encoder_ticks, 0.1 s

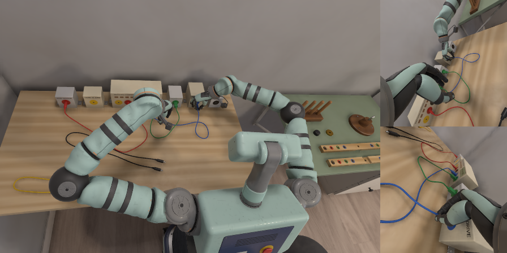R joints 129 40 -99 73 -62 54 135, 633 50 847, -1 0 -100, 23 97 0, 4, tips 13 30 105, 15 43 105, 4 51 105. L joints 126 106 -64 124 140 -88 44, 463 244 1002, 1 0 -100, -81 58 -1, 26, tips 13 -20 104, 18 -59 105, 3 -59 105. Torso joints 67. Base. Camera 2 339 1653, 53 -24 -81, -15 -97 19
3517,2507,926,2876,1348,2663,3589,4,13,30,105,15,43,105,4,51,105,3476,3254,1325,3462,3641,1050,2547,26,13,-20,104,18,-59,105,3,-59,105,67,0,0,2048

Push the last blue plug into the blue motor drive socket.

3507,2491,932,2826,1351,2683,3554,0,15,52,96,16,31,99,4,44,102,3475,3251,1323,3459,3639,1051,2547,27,12,-19,104,18,-59,105,4,-59,105,67,0,0,2048
